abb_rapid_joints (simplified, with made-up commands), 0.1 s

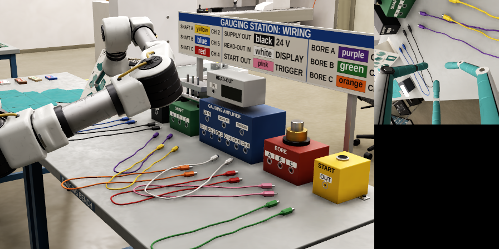R joints 123 15 -82 94 -74 67 47, 496 235 1034, 14 54 -83, -78 -46 -43, 43, tips 0 -28 200, 24 14 200, -24 14 200. Torso joints 185. Base. Camera 43 -1383 1447, 38 88 -28, 92 -40 -1
MoveAbsJ [122.5,14.8,-81.8,94.3,-74.3,67.5,47.3], v10, fine, tool0;
g_MoveTo 43.3;
Set_thumb [0.0,-28.2,199.8];
Set_index [24.4,13.7,199.8];
Set_middle [-24.4,13.7,199.8];
Set_torso [184.9];
Set_base [0.0,0.0,0.0];

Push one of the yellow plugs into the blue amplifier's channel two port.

MoveAbsJ [123.2,13.7,-82.3,92.3,-84.1,72.2,46.7], v300, fine, tool0;
g_MoveTo 42.9;
Set_thumb [0.0,-28.4,199.8];
Set_index [24.0,13.7,199.4];
Set_middle [-24.0,13.7,199.4];
